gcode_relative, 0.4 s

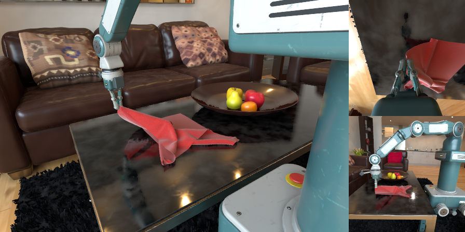R 644 170 558, 0 -1 -100, 21 -98 1, 2. Base. Camera -49 347 790, 80 -46 -38, -52 -85 -5

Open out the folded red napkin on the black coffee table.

G91 G1 X-3.2 Y52.3 Z-38.8 A0.9 B-3.1 C6.4 S0.0
